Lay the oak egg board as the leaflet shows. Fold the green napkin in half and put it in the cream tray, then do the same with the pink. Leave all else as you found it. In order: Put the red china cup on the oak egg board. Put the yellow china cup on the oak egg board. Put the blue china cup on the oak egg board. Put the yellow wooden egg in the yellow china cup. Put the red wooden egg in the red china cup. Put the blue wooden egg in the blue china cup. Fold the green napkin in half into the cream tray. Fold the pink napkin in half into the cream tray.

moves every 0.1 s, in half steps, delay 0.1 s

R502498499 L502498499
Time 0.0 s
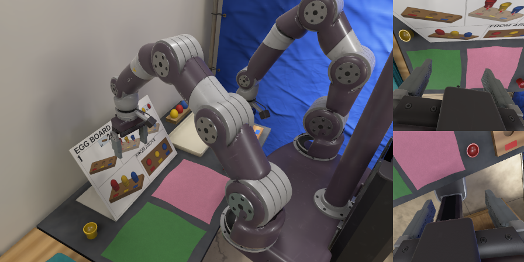C536 R540652452500600500566500575094e572537430 L449655431500600500566500575094e488556390

R501510504
R501528516
R500550529
R499568539500500500488
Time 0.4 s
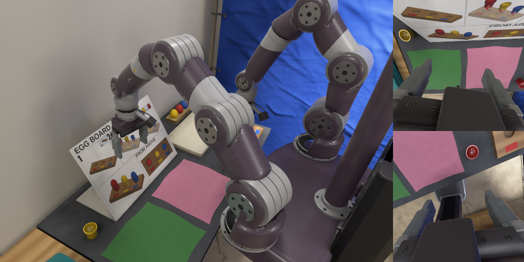C536 R540658456500600500566500575094e568540435 L449655431500600500566500575094e488556390

R499578546
R500584550503500501489
R500588550503500501500
R500588548501500502495
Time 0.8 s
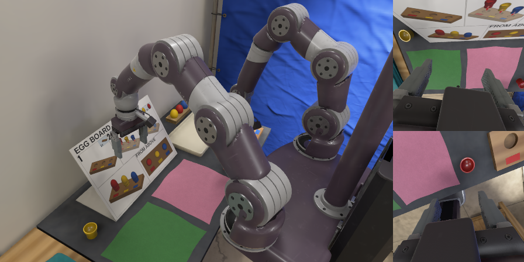C536 R539676466500600499566500575071e558554450 L449655431500600500566500575094e488556390

R500586543
R501584538503498501500
R500576526
R502558511
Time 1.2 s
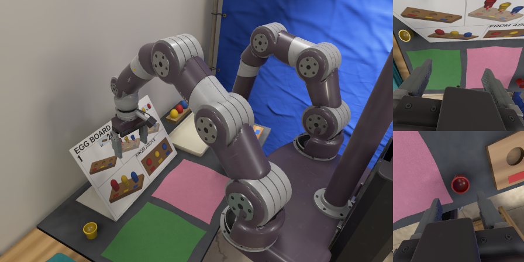C536 R539692474500600499565500576066e553566459 L449655431500600499566500575094e488556390

R501534502
R500514500
hold
R502498499
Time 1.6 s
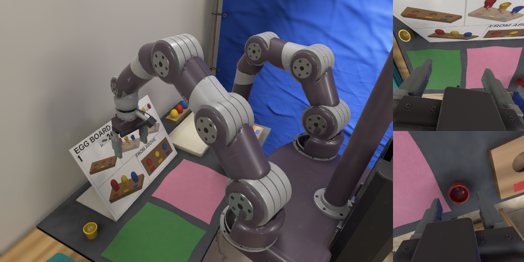C536 R539699475500600500565500576066e551574462 L449655431500600499566500575094e488556390

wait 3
R502496496
hold
hold
R500502500
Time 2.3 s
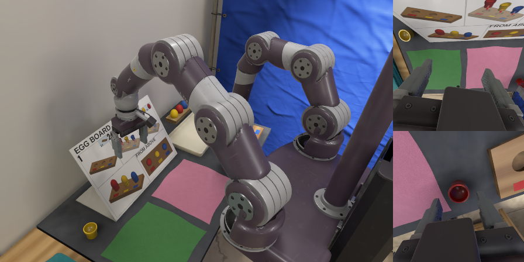C536 R539698475500600500565500576066e551574462 L449655431500600499566500575094e488556390

R500518500
R502536499500500500490
R502544499
R502538499
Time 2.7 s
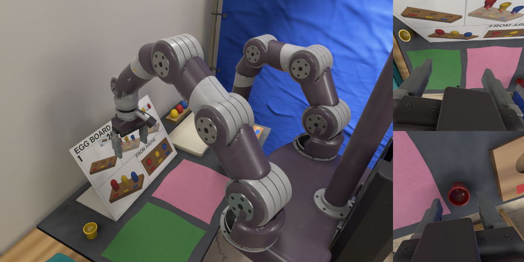C536 R539703475500600500565500576056e550578463 L449655431500600499566500575094e488556390

R502522499
R502506499
hold
hold
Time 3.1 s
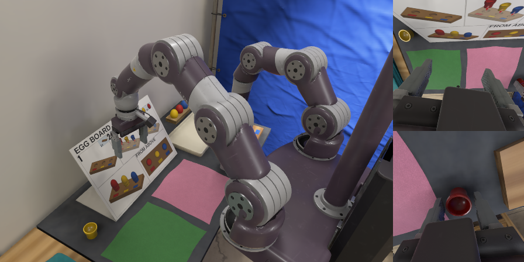C536 R539708475500600500565500576056e549583465 L449655431500600499566500575094e488556390

R501498497500500500479
hold
hold
hold
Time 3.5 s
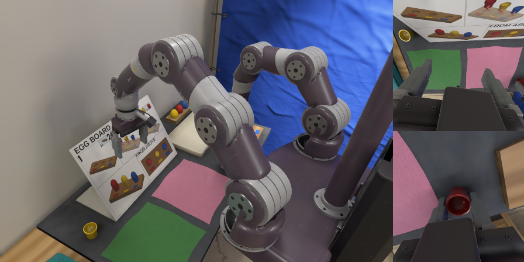C536 R539708475500600500565500576043e549583465 L449655431500600499566500575094e488556390

R502496499
R500478500
R500454500500500500490
R503436505
R507430514
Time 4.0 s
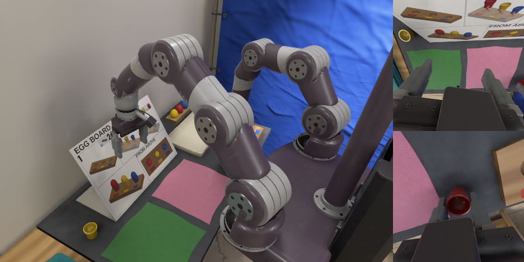C536 R539702475500600500565500576042e551575463 L449655431500600499566500575094e488556390

R514440536
R520458559
R527474581
R533484593
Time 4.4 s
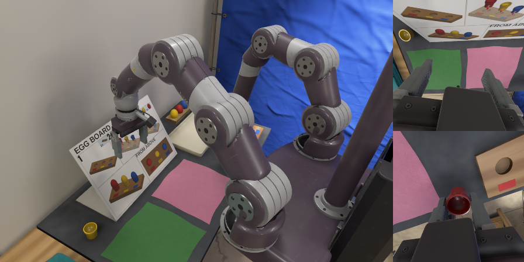C536 R541692482500600500565500576042e556569464 L449655431500600499566500575094e488556390

R534492595
R532500584
R525518563
R516536542
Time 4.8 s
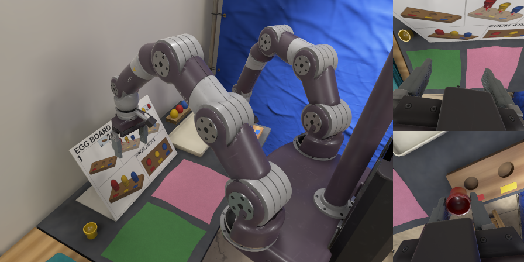C536 R548690502500600499565501576042e563571473 L449655431500600499566500575094e488556390

R508544523
R504542509
R503526501
R501508497
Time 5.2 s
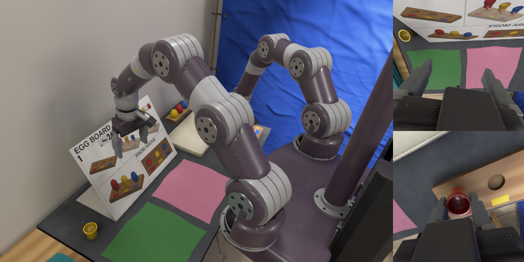C536 R550698508500600499565500576042e564580478 L449655431500600499566500575094e488556390

hold
hold
R501498497
R504498495
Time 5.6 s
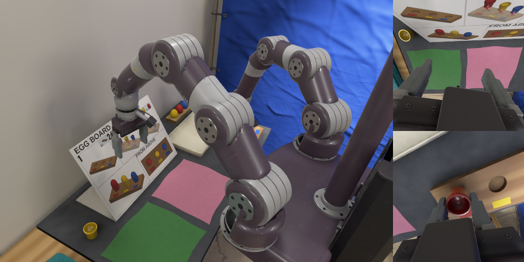C536 R550700508500600500565500576042e564581479 L449655431500600499566500575094e488556390

R506500491
R509500489
R509498489
R508498490
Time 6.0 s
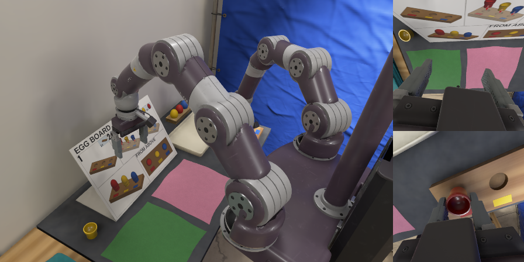C536 R551700507500600500565500576042e564581478 L449655431500600499566500575094e488556390

R508500490
R509500489
R506502491
R503506493
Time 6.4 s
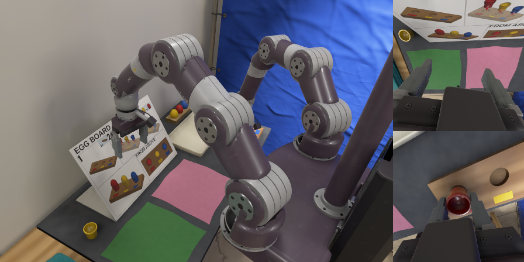C536 R553700505500600500565500576042e565580478 L449655431500600499566500575094e488556390

R501508497
R502510499
R502510499
R501508497
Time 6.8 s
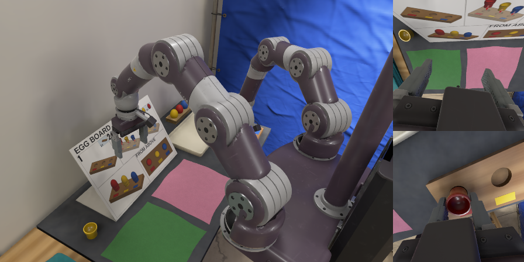C536 R553703505500600500565500576042e565582479 L449655431500600499566500575094e488556390

R501508497
R501508497
R501506497
hold
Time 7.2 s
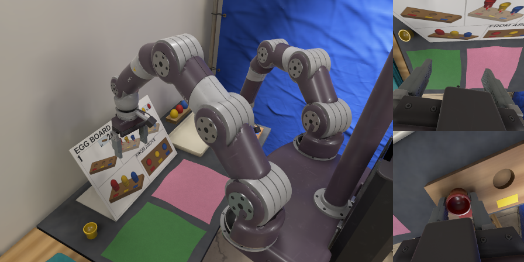C536 R553705505500600500565500576042e565584479 L449655431500600499566500575094e488556390

hold
R501498497
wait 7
R501498497500500500520 L492510484
R501496497 L479524468
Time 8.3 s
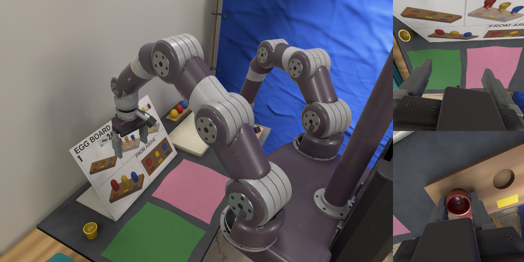C536 R553705505500600500565500576042e565584479 L449655431500600499566500575094e488556390

R501482497 L467538454
R499464498 L458546444500500500497
R499442498 L454552437
R501428497 L453554433501500502492
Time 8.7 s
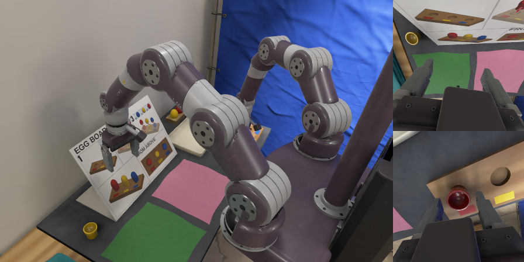C536 R553700505500600500565500576062e565581478 L442664421501600499566500575091e483559387

R501422497 L451554434
R502424499 L453556433501500502491
R502438499 L451556434
R502454499 L451558434499500503492
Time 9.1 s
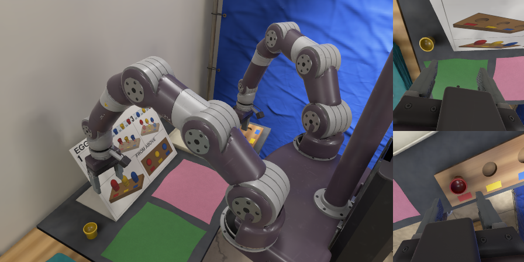C536 R553684505500600501565500576062e567568473 L432676407501600500566499575074e474566382

R500476500 L453558435
R501492497 L454560437
R501498497 L459562445
L466564455
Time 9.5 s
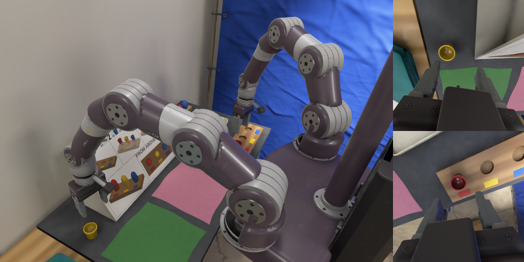C536 R553680505500600500565500576062e568564471 L422689394501600500566499575066e465576376

L478556471
L491544487
L499524496
hold
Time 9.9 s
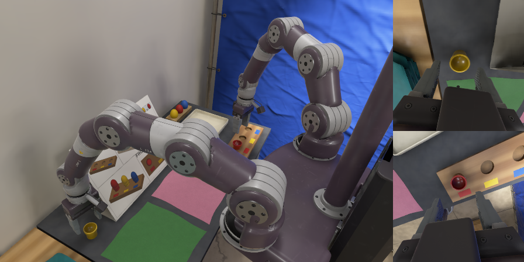C536 R553680505500600500565500576062e568564471 L418700389500600500566500575066e459588373

hold
hold
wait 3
L501496497
hold
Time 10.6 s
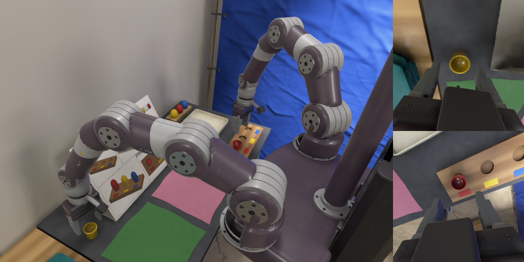C536 R553680505500600500565500576062e568564471 L418700389500600500566500575066e459588373

hold
hold
L506518501
L507538503500498500490
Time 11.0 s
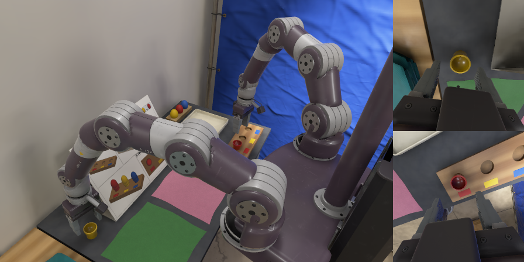C536 R553680505500600500565500576062e568564471 L418700389500600500566500575066e459588373

L506546501
L502540499
L502524499
L502508499
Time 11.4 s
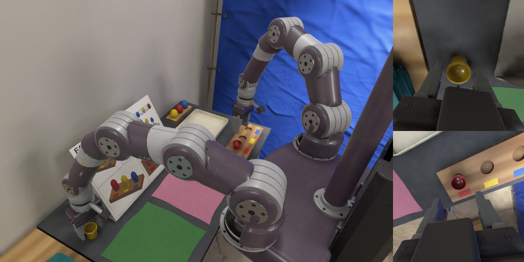C536 R553680505500600500565500576062e568564471 L419710389500600500565500576056e458595374

hold
L503498498
hold
hold
L502498499500500500479
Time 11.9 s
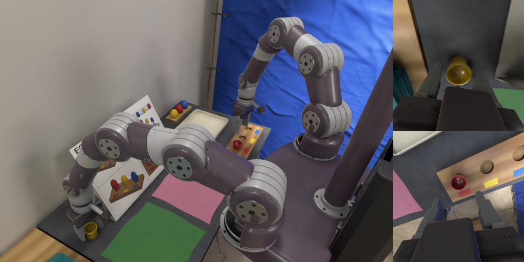C536 R553680505500600500565500576062e568564471 L419710389500600500565500576056e458596374

hold
hold
hold
L501494497
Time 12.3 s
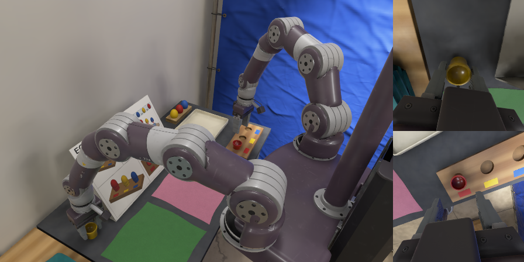C536 R553680505500600500565500576062e568564471 L419710389500600500565500576043e458596374

L502476499
L504454499
L515436504
L531430511500502500500
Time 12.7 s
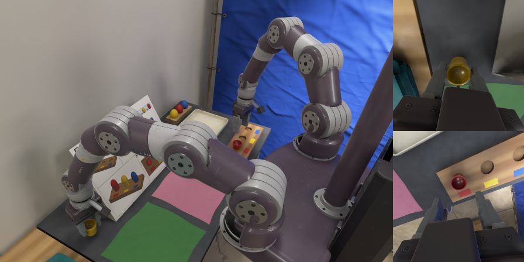C536 R553680505500600500565500576062e568564471 L419704389500600500565500576043e459592373

L554436524
L575448534
L590462539501502497500
L594468541
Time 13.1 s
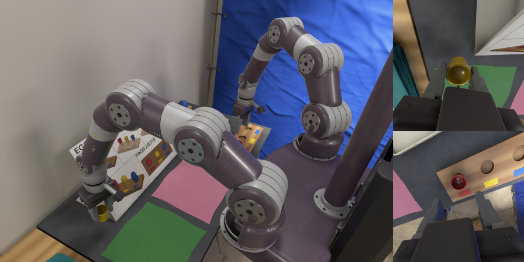C536 R553680505500600500565500576062e568564471 L434691396499600500566501575043e468574378

L595472543
L595474543499502498500
L595476543
L597476541501502497500
